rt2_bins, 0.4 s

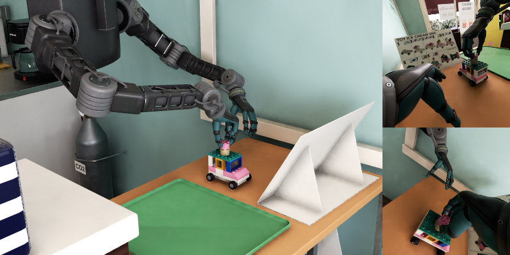R 531 -1 139, -2 2 -100, 35 94 1, 23, tips 15 28 124, 24 66 125, 6 67 125, -10 43 56. L 509 202 108, -8 -44 -90, -86 48 -16, 96, tips 15 12 123, 21 -106 124, 4 -106 126, -12 -106 122. Base. Camera 1084 -1497 776, -39 86 -34, 92 40 -3

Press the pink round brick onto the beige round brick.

0 127 128 125 128 128 128 233 129 128 128 128 127 127 128 128 128 128 128 128 128 128 128 128 128 128 0 128 128 128 128 128 128 128 128 128 128 128 128 128 128 128
